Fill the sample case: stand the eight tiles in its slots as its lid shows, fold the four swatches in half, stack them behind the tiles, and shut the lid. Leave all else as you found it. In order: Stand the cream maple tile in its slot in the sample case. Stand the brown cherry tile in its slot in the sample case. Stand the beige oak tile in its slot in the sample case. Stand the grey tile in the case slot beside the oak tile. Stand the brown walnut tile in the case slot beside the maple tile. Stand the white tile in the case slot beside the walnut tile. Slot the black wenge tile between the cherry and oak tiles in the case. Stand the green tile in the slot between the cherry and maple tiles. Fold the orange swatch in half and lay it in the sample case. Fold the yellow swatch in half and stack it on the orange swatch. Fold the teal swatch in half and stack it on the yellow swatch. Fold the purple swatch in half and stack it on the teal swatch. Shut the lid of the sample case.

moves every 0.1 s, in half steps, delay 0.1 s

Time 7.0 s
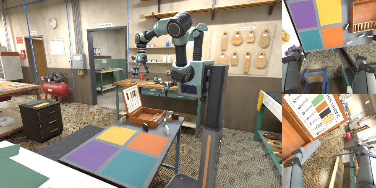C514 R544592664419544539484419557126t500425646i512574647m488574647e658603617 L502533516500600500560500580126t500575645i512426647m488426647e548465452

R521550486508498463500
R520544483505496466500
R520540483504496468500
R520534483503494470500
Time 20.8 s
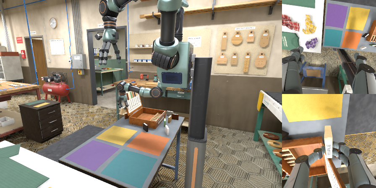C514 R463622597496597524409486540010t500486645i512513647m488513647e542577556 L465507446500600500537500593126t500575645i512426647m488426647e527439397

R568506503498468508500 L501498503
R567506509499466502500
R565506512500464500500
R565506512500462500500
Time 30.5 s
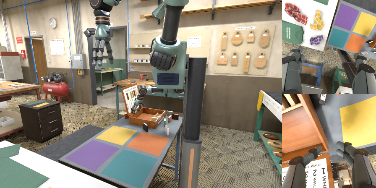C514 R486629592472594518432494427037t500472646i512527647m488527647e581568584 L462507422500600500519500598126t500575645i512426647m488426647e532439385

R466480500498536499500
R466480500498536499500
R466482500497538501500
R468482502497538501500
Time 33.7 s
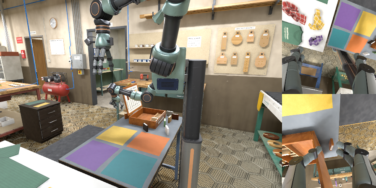C514 R448624602516588544413492548037t500472646i512527647m488527647e515585560 L462518422500600500519500598126t500575645i512426647m488426647e531449383

R502540501e496542499 L503540499e497542501
R502538501e498542499 L502540501e499542502
R502538501e496542499 L504538501e499540504
R502540501e498542499 L504540501e499540502
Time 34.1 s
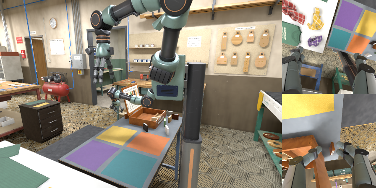C514 R448632602516588544413491548037t500472646i512527647m488527647e515593560 L462527422500600500519500598126t500575645i512426647m488426647e531458383

R502542501e498542499 L504540501e497542501
R503542499e498542499 L502542501e497542501
R502538501e498542499 L503538499e499540504
R502532501e496542501 L503532499e502538507
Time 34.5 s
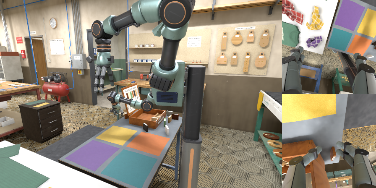C514 R448641602516588544413492548037t500472646i512527647m488527647e515602560 L462536422500600500519500598126t500575645i512426647m488426647e531467383

R502518501e496532501 L504518501e505526510
hold
L504498501
hold
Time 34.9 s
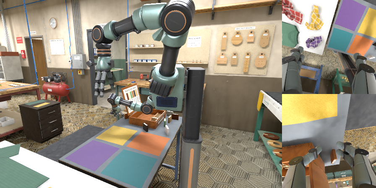C514 R448643602516588544413491548037t500472646i512527647m488527647e515606561 L462538422500600500519500598126t500575645i512426647m488426647e532470384

hold
hold
R503502524506506494500
R502504547512512487500
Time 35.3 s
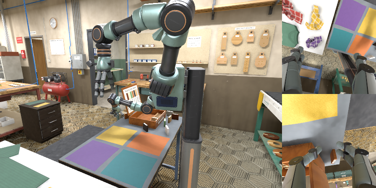C514 R448644604518587545413492549037t500472646i512527647m488527647e514606561 L462538422500600500519500598126t500575645i512426647m488426647e532470384

R501504561516514484500
R501506561515514486500
R505506558515514486500
R508504553514512488500
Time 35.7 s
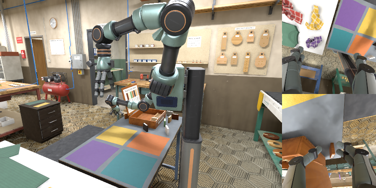C514 R448645616532579552418496557037t500472646i512527647m488527647e507600567 L462538422500600500519500598126t500575645i512426647m488426647e532470384

R512506548512510489500
R515508545510510488500
R518508543507510490500
R520508544507508490500
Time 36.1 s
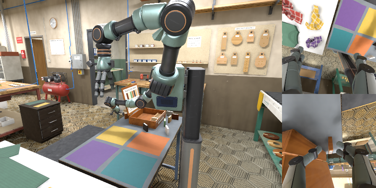C514 R451646626543572554423498563037t500472646i512527647m488527647e502595571 L462538422500600500519500598126t500575645i512426647m488426647e532470384

R520510542507508490500
R519510540507508490500
R513506525
R506500508501502498500
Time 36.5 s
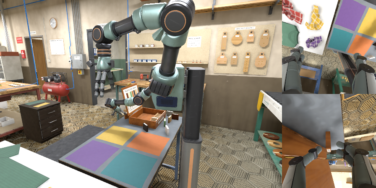C514 R454649634550567555426500567037t500472646i512527647m488527647e498591574 L462538422500600500519500598126t500575645i512426647m488426647e532470384

hold
hold
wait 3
R503500499
hold
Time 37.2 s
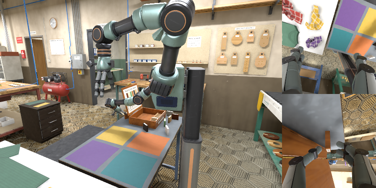C514 R454649634550567555426500567037t500472646i512527647m488527647e497590575 L462538422500600500519500598126t500575645i512426647m488426647e532470384

hold
hold
R509504505
R516512509
R521516513500498500500
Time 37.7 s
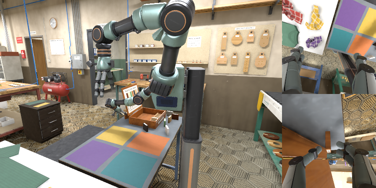C514 R456650634550567555426501567037t500472646i512527647m488527647e498591575 L462538422500600500519500598126t500575645i512426647m488426647e532470384

R521516513
R519512514
R517508514
R515506513
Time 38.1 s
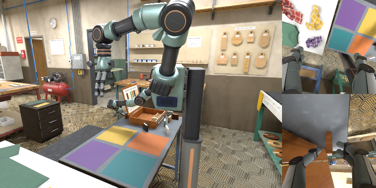C514 R459653637550567555425500567037t500472646i512527647m488527647e501593576 L462538422500600500519500598126t500575645i512426647m488426647e532470384

R515504513
hold
hold
R503498499
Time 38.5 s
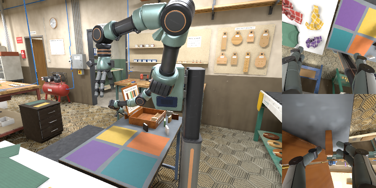C514 R461654639550567555425501567037t500472646i512527647m488527647e502593577 L462538422500600500519500598126t500575645i512426647m488426647e532470384

hold
Rt500505500i500495500m500495500
Rt500506500i500494500m500494500
Rt500506500i500494500m500494500
Rt500506500i500494500m500494500
Rt500506500i500494500m500494500
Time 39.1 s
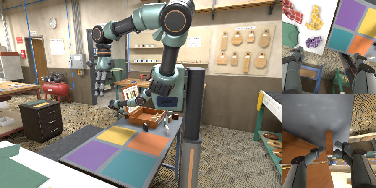C514 R461654639550567555425501567026t500478646i512522647m488521647e503593577 L462538422500600500519500598126t500575645i512426647m488426647e532470384

Rt500506500i500494500m500494500
Rt500506500i500494500m500494500
Rt500506500i500494500m500494500
Rt500501499i500499499m500494499
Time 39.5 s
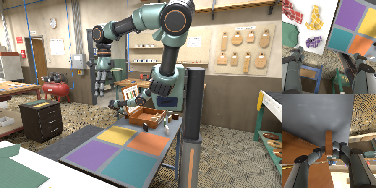C514 R461654639550567555425501567014t500484646i512516647m488515647e503593577 L462538422500600500519500598126t500575645i512426647m488426647e532470384

Rt500507497i500495498m500495498
Rt500513494i500490496m500491496
Rt500518492i500487495m500488495
Rm500488495
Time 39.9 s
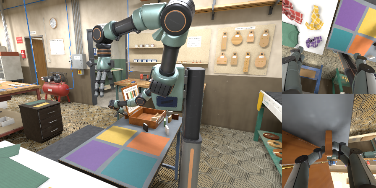C514 R461654639550567555425501567011t500486646i512514647m488514647e503593577 L462538422500600500519500598126t500575645i512426647m488426647e532470384

Ri500487495m500487495
hold
hold
R499488496
R496478492
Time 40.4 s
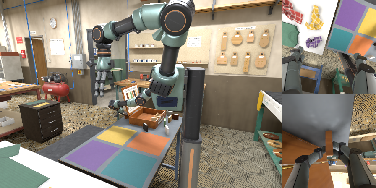C514 R461653639550567555425501567010t500486645i512514647m488514647e503593577 L462538422500600500519500598126t500575645i512426647m488426647e532470384

R489474482499498502500
R484476472497496503500
R479480462497496503500
R476484457497496503500
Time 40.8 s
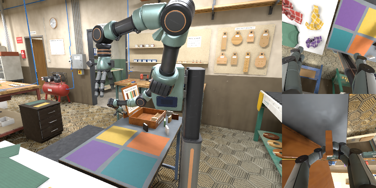C514 R457649634548568555424500565010t500486645i512514647m488514647e503595575 L462538422500600500519500598126t500575645i512426647m488426647e532470384

R473486452494494505500
R472486449494494505500
R475488448494496505500
R476488444492496506500
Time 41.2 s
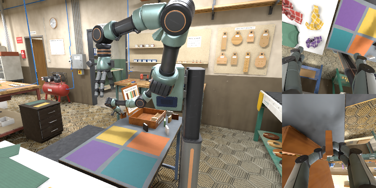C514 R451646623543572554422500562010t500486645i512514647m488514647e502596569 L462538422500600500519500598126t500575645i512426647m488426647e532470384

R480490439492496506500
R483490436491496508500
R483490436491496508500
R483492434489496507500
